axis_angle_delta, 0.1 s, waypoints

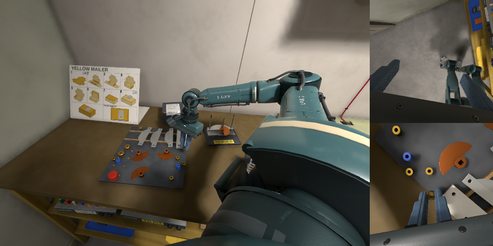R 373 -382 56, -2 21 -98, 100 7 0, 14. L 403 421 359, 0 0 -100, 0 -100 0, 110. Base. Head -48 37. Camera 88 -64 497, 53 -59 -60, -74 -67 0

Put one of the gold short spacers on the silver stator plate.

right position: 0.1 -3.8 3.6; rotation: 0.00 0.00 1.00 5.0; gripper: 0.7
left position: 0.0 0.0 0.0
base: 0.0 0.0 0.1
head: 0.4 0.0
